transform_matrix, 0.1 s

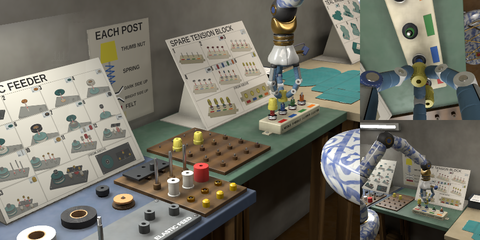R 434 -314 100, -1 0 -100, -52 85 1, 18, tips 0 -19 146, 14 8 146, -14 8 146. Base. Camera -34 1266 582, 44 -84 -32, -89 -45 -4
matrix: -0.853 -0.522 -0.009 0.434 -0.522 0.853 0.004 -0.314 0.006 0.008 -1.000 0.100; gripper: 0.018; thumb: 0.000 -0.019 0.146; index: 0.014 0.008 0.146; middle: -0.014 0.008 0.146
base: 0.000 0.000 0.000

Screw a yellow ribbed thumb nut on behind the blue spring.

matrix: -0.853 -0.522 -0.007 0.434 -0.522 0.853 0.002 -0.314 0.005 0.006 -1.000 0.095; gripper: 0.003; thumb: 0.000 -0.009 0.142; index: 0.004 0.000 0.140; middle: -0.003 0.001 0.140
